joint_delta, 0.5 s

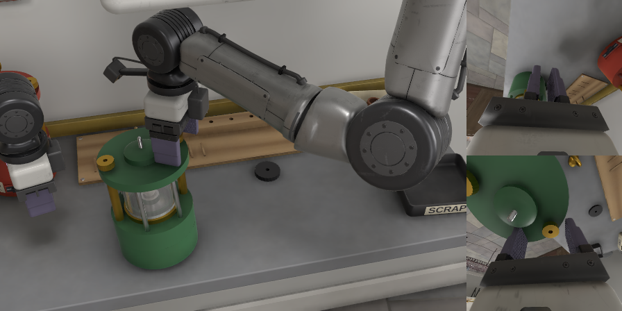R joints -20 -8 -49 108 -20 -100 162, 165 74 198, -1 0 -100, 88 -48 -1, 68. L joints 11 61 -84 119 18 -59 0, 150 289 130, 1 0 -100, 98 21 1, 16. Torso joints 646. Base. Camera -558 140 786, 74 -16 -65, -21 -98 0

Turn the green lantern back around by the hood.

R495496503492483524406499 L501502500501501500499500 B500500500
